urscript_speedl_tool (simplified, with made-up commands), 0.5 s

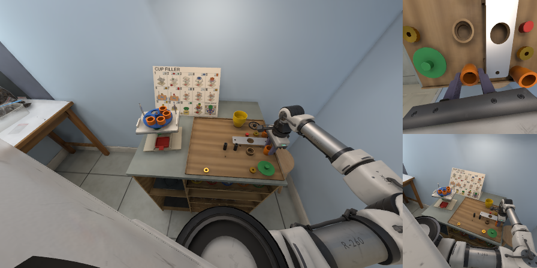R 341 553 398, 0 100 0, -6 0 100, 38. Base. Camera 1398, 0 74 67, 100 0 0

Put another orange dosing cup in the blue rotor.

speedl(in_tool([0.096, 0.030, -0.100, 0.00, 0.00, 0.02]), a=5)
rq_move(191)
set_base([0.000, 0.000, 0.000])
